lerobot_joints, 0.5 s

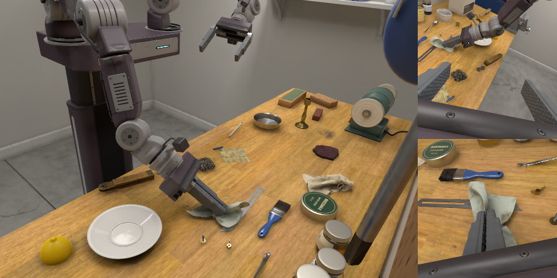R joints 14 86 71 126 37 24, 661 -202 918, 74 33 -59, 40 -92 0, 2. L joints 32 35 124 64 72 26, 382 123 1180, 21 -87 -44, -96 -27 8, 110. Torso joints 835. Camera 949 -641 1395, -53 69 -49, 77 63 6
{"right_j1.pos": 13.7, "right_j2.pos": 85.9, "right_j3.pos": 70.5, "right_j4.pos": 125.6, "right_j5.pos": 37.3, "right_j6.pos": 23.8, "right_grip.pos": 2, "left_j1.pos": 31.8, "left_j2.pos": 34.9, "left_j3.pos": 124.1, "left_j4.pos": 63.9, "left_j5.pos": 72.1, "left_j6.pos": 26.2, "left_grip.pos": 100, "t1.pos": 835.2}

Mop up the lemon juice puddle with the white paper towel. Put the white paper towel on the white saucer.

{"right_j1.pos": 12.9, "right_j2.pos": 85.1, "right_j3.pos": 73.2, "right_j4.pos": 128.3, "right_j5.pos": 38.2, "right_j6.pos": 21.2, "right_grip.pos": 2, "left_j1.pos": 31.8, "left_j2.pos": 34.8, "left_j3.pos": 124.2, "left_j4.pos": 63.9, "left_j5.pos": 72.1, "left_j6.pos": 26.2, "left_grip.pos": 100, "t1.pos": 835.1}
